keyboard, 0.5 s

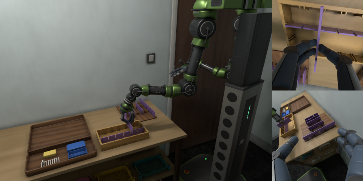R 304 511 1547, -87 48 -13, -4 19 98, 90, tips 0 -54 145, 12 53 147, -12 53 147. L -67 696 1113, 5 99 10, -91 9 -40, 0, tips 0 8 145, 12 -8 146, -12 -8 146. Base. Camera 1592, -1 39 92, 100 2 0

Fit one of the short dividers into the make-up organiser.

L> f10 e1
